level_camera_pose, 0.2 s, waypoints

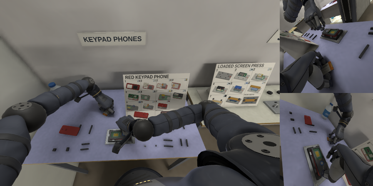R -83 556 219, -7 100 0, -67 -5 74, 10, tips 17 30 107, 18 65 108, 7 44 74, -10 40 66, -21 39 60. L -211 612 366, -4 100 -9, -91 0 42, 21, tips 17 -22 106, 17 -71 107, 6 -43 74, -10 -40 66, -21 -39 60. Base. Head -19 49. Camera 608, 0 75 66, 100 0 0
R479639305493600500433495574010t500500500i500500500m500500500r500500500l500500500 L447653342496600491409500542021t500500500i500500500m500500500r500500500l500500500 B500500500 E500500

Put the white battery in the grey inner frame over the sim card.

Rr500500499 L447654341496600491409500542021i500499501m500500499l500500499
